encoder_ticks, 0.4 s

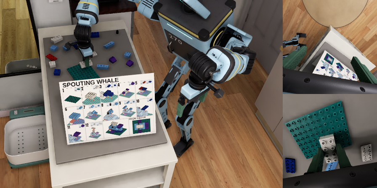R joints -32 137 40 94 113 -64 54, 534 -322 78, -1 -1 -100, -31 -95 1, 30. L joints 151 34 -106 44 107 -114 -86, 584 395 380, 0 -1 -100, 100 -10 0, 110. Torso joints 413. Base. Camera 1305 771 1296, -51 -44 -74, -70 71 6
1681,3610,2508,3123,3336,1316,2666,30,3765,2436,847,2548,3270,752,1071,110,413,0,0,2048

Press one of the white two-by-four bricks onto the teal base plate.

1683,3609,2508,3126,3335,1317,2668,0,3766,2438,846,2552,3268,753,1072,110,413,13,-11,2115
